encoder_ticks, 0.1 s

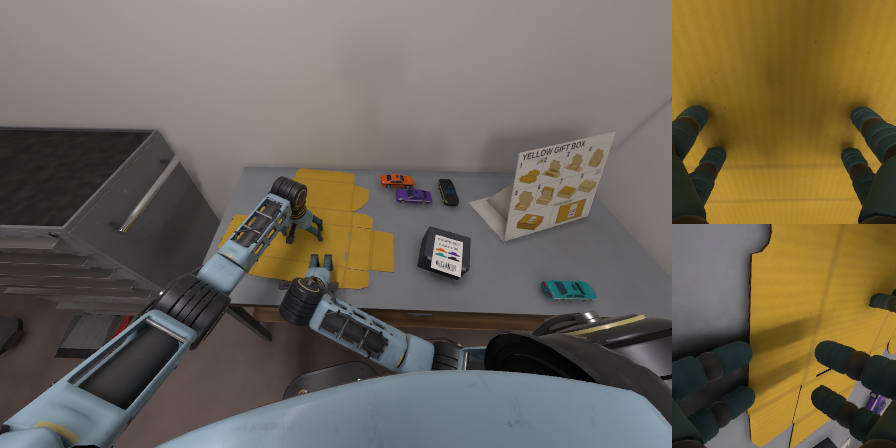R joints 3 3 -54 105 -33 -97 62, 387 -43 16, 53 -28 -80, 80 -16 58, 38, tips 19 -27 112, 19 27 112, -19 27 112, -19 -29 113. L joints 45 -5 -45 55 24 -83 -73, 560 0 18, 18 -6 -98, 37 93 2, 104, tips 18 57 131, 19 -63 129, -19 -55 131, -19 56 131. Torso joints 731. Base. Head -12 53. Camera 120 -16 623, 59 -13 -80, -21 -98 0
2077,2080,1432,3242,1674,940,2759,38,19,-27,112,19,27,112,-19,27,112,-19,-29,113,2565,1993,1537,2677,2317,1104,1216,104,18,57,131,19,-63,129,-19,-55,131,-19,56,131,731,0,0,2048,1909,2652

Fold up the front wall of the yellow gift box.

2034,2080,1456,3271,1627,973,2906,39,19,-27,112,19,28,112,-19,28,112,-19,-27,111,2556,1996,1540,2662,2320,1131,1209,89,19,54,132,19,-58,131,-19,-56,131,-19,56,131,730,0,0,2048,1908,2652
